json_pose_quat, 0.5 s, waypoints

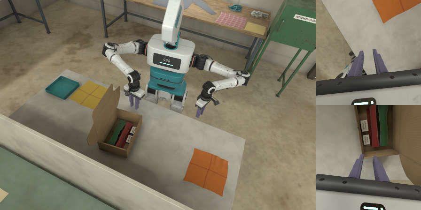R 499 -110 257, 0 0 -100, -26 -97 0, 30. L 388 323 227, 0 0 -100, 91 -42 0, 30. Base. Camera 1344 238 1327, -64 -14 -75, -30 95 7
{"right": {"position": [0.499, -0.110, 0.257], "rotation": [0.000, 0.991, -0.130, 0.003], "gripper": 0.030}, "left": {"position": [0.388, 0.323, 0.227], "rotation": [0.001, -0.844, -0.537, -0.001], "gripper": 0.030}, "base": [0.000, 0.000, 0.000]}

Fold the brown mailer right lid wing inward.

{"right": {"position": [0.471, -0.125, 0.280], "rotation": [0.001, 0.985, 0.172, 0.002]}, "left": {"position": [0.387, 0.323, 0.227]}}
